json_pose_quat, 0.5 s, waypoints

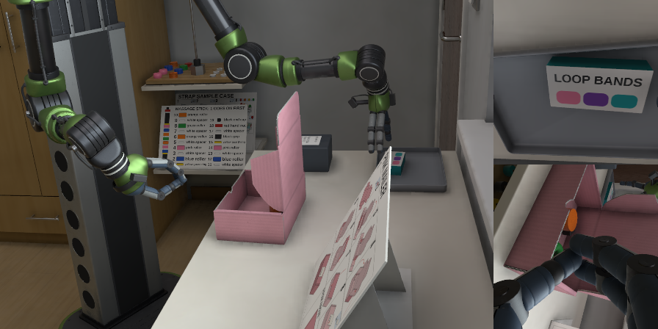R 387 -131 864, 23 89 -40, 3 40 91, 0, tips 0 -4 144, 12 4 147, -12 5 146. L 575 456 805, 12 -8 -99, -28 95 -12, 126, tips 0 75 145, 12 -74 146, -12 -74 147. Base. Camera 1384 -961 1390, -64 68 -36, 75 66 -8
{"right": {"position": [0.387, -0.131, 0.864], "rotation": [0.089, 0.074, 0.833, 0.541], "gripper": 0.000, "thumb": [0.000, -0.004, 0.144], "index": [0.012, 0.004, 0.147], "middle": [-0.012, 0.005, 0.146]}, "left": {"position": [0.575, 0.456, 0.805], "rotation": [0.053, -0.143, 0.987, -0.051], "gripper": 0.126, "thumb": [0.000, 0.075, 0.145], "index": [0.012, -0.074, 0.146], "middle": [-0.012, -0.074, 0.147]}, "base": [0.000, 0.000, 0.000]}

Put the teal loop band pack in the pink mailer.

{"right": {"rotation": [0.088, 0.074, 0.835, 0.539], "thumb": [0.000, -0.002, 0.144], "index": [0.012, 0.001, 0.145], "middle": [-0.012, 0.004, 0.146]}, "left": {"position": [0.593, 0.483, 0.795], "rotation": [0.043, -0.185, 0.981, -0.044]}}
